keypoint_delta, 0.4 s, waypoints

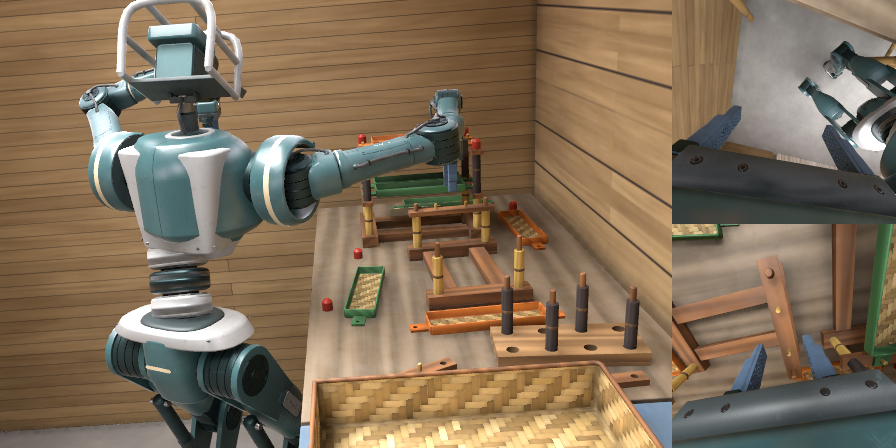R 255 484 1718, 0 100 0, -5 0 100, 50. L -345 354 1786, -1 100 0, 7 0 -100, 110. Base. Camera 1478, -2 31 95, 100 8 0

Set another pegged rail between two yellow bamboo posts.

R500500500500499500500499500 L500500500500500500500499500 B503502490
